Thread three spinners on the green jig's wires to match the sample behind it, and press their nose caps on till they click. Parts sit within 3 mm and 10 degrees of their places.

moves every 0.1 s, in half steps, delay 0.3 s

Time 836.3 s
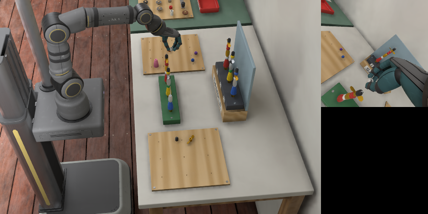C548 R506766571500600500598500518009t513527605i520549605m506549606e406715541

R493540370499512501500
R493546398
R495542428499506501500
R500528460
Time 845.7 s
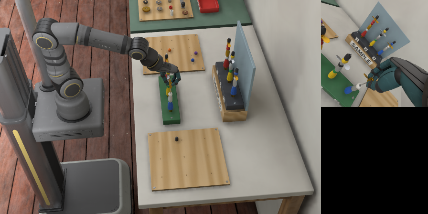C548 R503775533500600500600500509006t513531605i520549606m506550605e401716535

R501532499
hold
hold
hold
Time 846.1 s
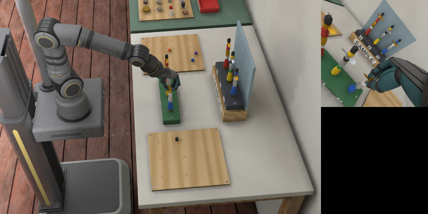C548 R503783533500600500599500513006t513531605i520549606m506550605e402716535

hold
R501502499t500502500i500499500m500499500
Rt499500500i500499500m500499500
R500504500t500499500i500501500m500501500
Rt500498500i500502500m500502500
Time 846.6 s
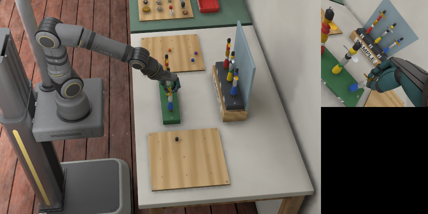C548 R503785533500600500599500513006t513531605i520549606m506550605e403716536

R500500500t500498500i500503500m500503500
R501494499t500497500i500503500m500503500
R503478500t500492500i500508500m500508500
R503460503t500487500i500512500m500512500
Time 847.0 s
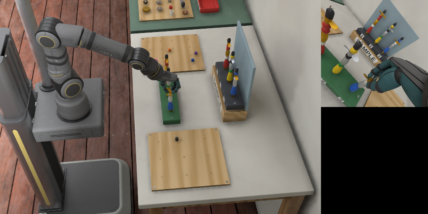C548 R503785533500600500599500513009t512529605i521550606m506551605e403716536

R507430515m500509500
R513406532500502500500
R522404561500508500500
R532420587500516500500
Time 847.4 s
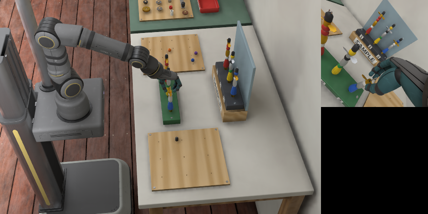C548 R503782533500600500599500513024t512522605i521558606m506559605e402716536

R538454610501524501500
R544486621501530501500
R544516624500530500500
R544538621501528499500
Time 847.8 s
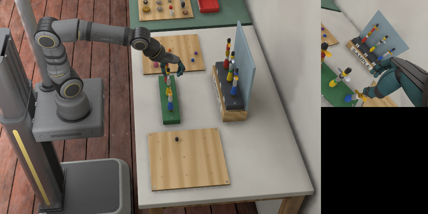C548 R506768541500600500600500509036t512515605i521564606m506563605e402716537

R542554617501522499500
R541566613
R540574608
R537580606501496499500e556526563
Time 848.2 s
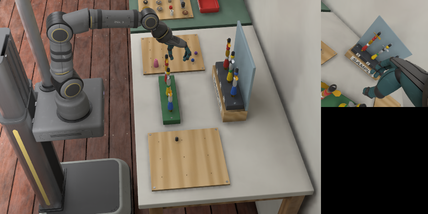C548 R513768562500600499600500492036t512515605i521564606m506563605e411716544

R535584601501490499500
R534586597500486500500
R534588594500486500500
R532592593501486499500
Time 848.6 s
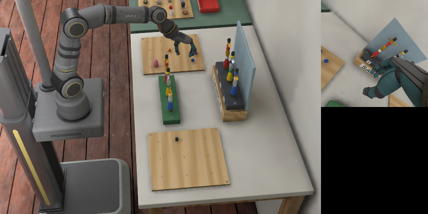C548 R519778578500600500599500487036t512515605i521564606m506563605e421719554

R532592590501488499500
R531590586
R526574570
R519554552501498499500
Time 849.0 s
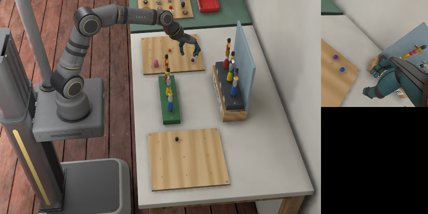C548 R525795597500600499600500495036t512515605i521564606m506563605e431726565

R509530528
hold
hold
hold
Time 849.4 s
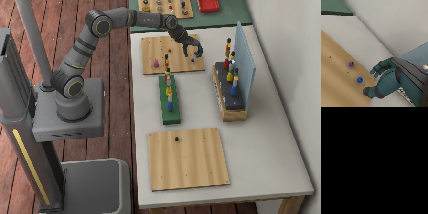C548 R530807609500600499600500498036t512515605i521564606m506563605e438735573

hold
R501498499
R503506500t500507500i499493500m500495500
R506520500
R506532500t500507500i500493500m500495500
R503536500t500506500i500493500m500494500
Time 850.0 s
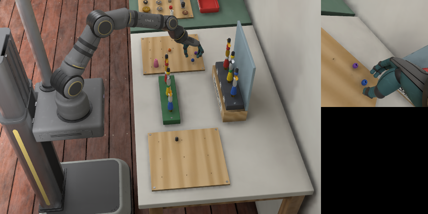C548 R530810612500600500600500499036t512515605i521564606m506563605e439736575

R501530499t500506500i500493500m500494500
Rt500506499i500492499m500494499
Rt500506499i500492499m500494499
Rt500506500i500493500m500495500
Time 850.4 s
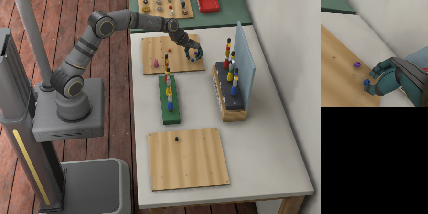C548 R531814612500600500600500499021t512523605i520556606m506557606e440738576

Rt501500500i500499500m500496500
Rt501503499i499499499m499500500
hold
hold
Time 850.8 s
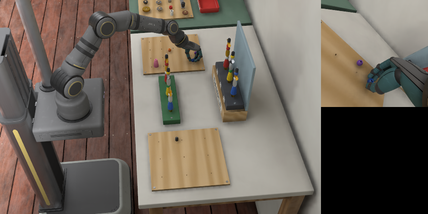C548 R531816612500600500600500499009t512527605i521548606m506551605e440739576

Rt500503499
hold
hold
hold
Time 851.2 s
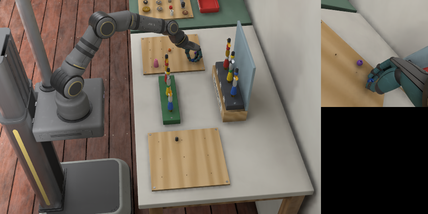C548 R531816612500600500600500499010t513528605i520549606m505551605e440739576

hold
hold
R500498497
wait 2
R500482497
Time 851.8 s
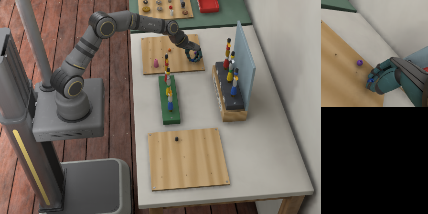C548 R531816612500600500600500499010t512528604i520549606m505551605e440739576

R500462497
R497428492
R494400480500498500500
R488384463
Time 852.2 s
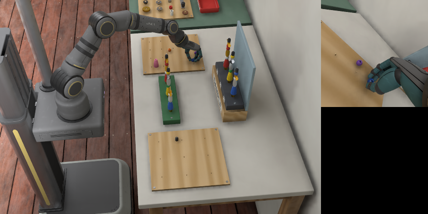C548 R531816612500600500600500499010t512528604i520549606m505551605e440738576

R482380446499496501500
R475388428
R472398414500496500500
R466410403
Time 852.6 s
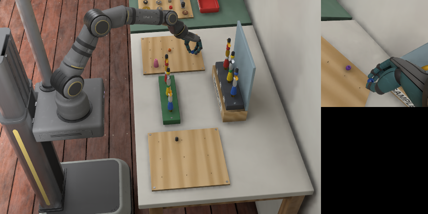C548 R530799609500600500600500499010t512528604i520549606m505551605e437733571

R465418396501496501500
R462428390
R462436384499496501500
R460446383
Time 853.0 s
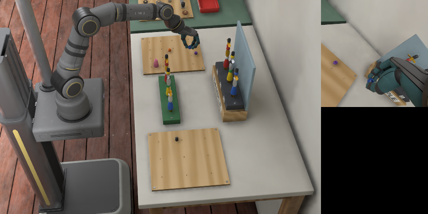C548 R525782595501600500600499501010t512528604i520549606m505551605e429724561

R459454379499498501500
R459466376499498501500
R457476375501496501500
R456490373
